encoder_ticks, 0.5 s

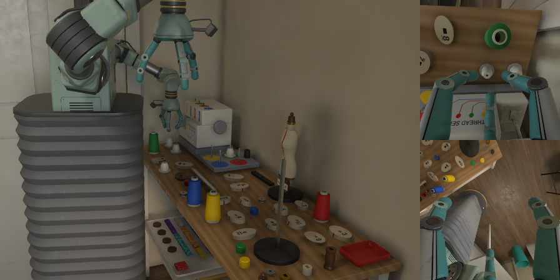R joints 170 74 -129 115 -125 159 -73, 278 -418 532, 0 0 -100, -71 -71 0, 142, tips 0 -82 147, 71 41 147, -71 41 147. L joints 98 88 -126 93 -116 76 121, 320 601 131, -3 5 -100, -71 70 5, 49, tips 0 33 147, 28 -17 147, -28 -16 147. Torso joints 444. Base. Camera 221 -1448 696, 14 95 -29, 99 -14 3
3982,2889,581,3353,623,3862,1217,142,0,-82,147,71,41,147,-71,41,147,3165,3054,618,3108,734,2908,3422,49,0,33,147,28,-17,147,-28,-16,147,444,0,0,2048

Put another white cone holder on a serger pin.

3983,2889,580,3353,622,3862,1216,142,0,-82,147,71,41,147,-71,41,147,2952,2927,607,2732,1081,2697,3657,49,0,33,147,28,-17,147,-28,-16,146,444,0,0,2048
